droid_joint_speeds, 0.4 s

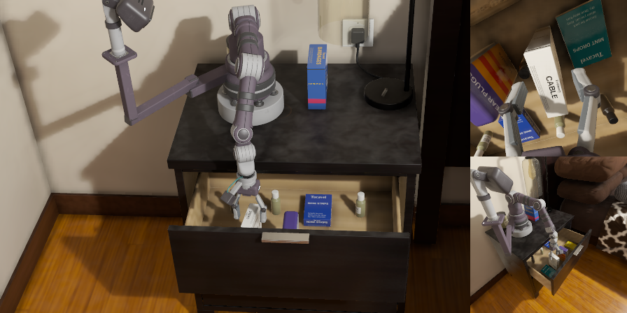R joints 33 88 -16 68 -17 23 -153, 221 -189 137, 0 -1 -100, -80 -60 0, 52. Camera 1364 -988 1397, -66 44 -61, 61 79 -8

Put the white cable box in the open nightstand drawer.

[-0.08, -0.97, -0.12, 0.66, -0.08, 0.33, -0.11, 0.43]
